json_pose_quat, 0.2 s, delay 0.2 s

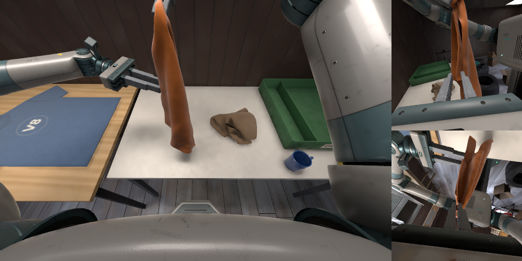R 499 78 549, -77 27 -57, -18 -96 -21, 6. L 514 126 357, -24 -95 -17, -97 25 1, 26. Base. Head 0 54. Camera 129 2 634, 58 0 -82, 0 -100 0
{"right": {"position": [0.499, 0.078, 0.549], "rotation": [0.136, -0.886, 0.035, 0.442], "gripper": 0.006}, "left": {"position": [0.514, 0.126, 0.357], "rotation": [0.509, 0.472, -0.603, 0.393], "gripper": 0.026}, "base": [0.000, 0.000, 0.000], "head": [-0.001, 0.950]}

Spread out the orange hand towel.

{"right": {"position": [0.499, 0.077, 0.549], "rotation": [0.136, -0.886, 0.033, 0.442], "gripper": 0.005}, "base": [0.000, 0.000, 0.001]}
